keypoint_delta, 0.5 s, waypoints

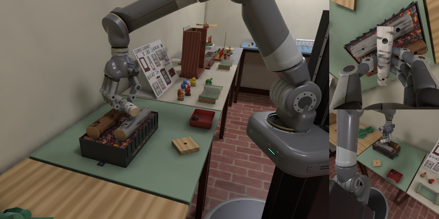R -150 360 827, 0 100 0, -78 0 -62, 33, tips 0 -29 176, 30 27 178, 0 27 178, -30 28 178. Base. Camera 528, 1 43 90, 100 -2 0

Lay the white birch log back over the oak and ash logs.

R500510501489500491512500511t500515495i500491498m500492498r500493498
